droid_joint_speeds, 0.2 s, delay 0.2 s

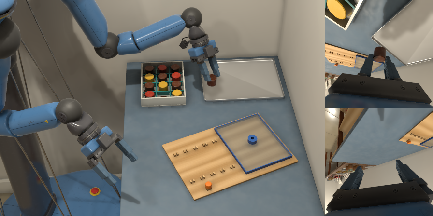R joints 5 -27 145 -12 -69 14, 405 -289 187, 72 -26 -64, 35 94 0, 94. L joints 17 13 100 25 -94 -51, 573 272 106, 40 -32 -86, 63 77 1, 34. Torso joints 690. Base. Camera 798 -1248 1358, -20 71 -68, 97 23 -4

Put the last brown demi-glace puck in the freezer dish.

[0.01, 0.00, 0.00, 0.00, 0.00, 0.00, 0.00, 0.10, -0.29, 0.37, 0.23, -0.48, -0.65, 0.65, 0.000, 0.000, 0.000, 0.00]
